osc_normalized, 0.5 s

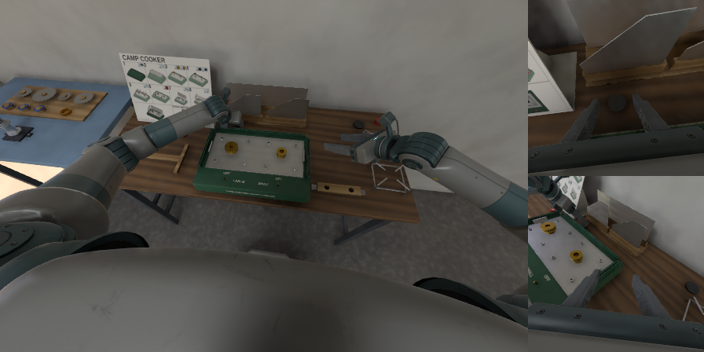R 575 -188 196, 59 49 -64, 64 -77 0, 70. L 756 246 53, 57 1 -82, 2 -100 0, 71. Base. Head 8 60. Camera 121 8 692, 49 7 -87, 14 -99 0

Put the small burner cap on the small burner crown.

[0.000, 0.000, 0.000, 0.000, 0.000, 0.000, -0.10, 0.049, 0.000, -0.143, 0.001, 0.004, -0.002, -0.10, 0.000, 0.000, 0.000, 0.000, 0.000]
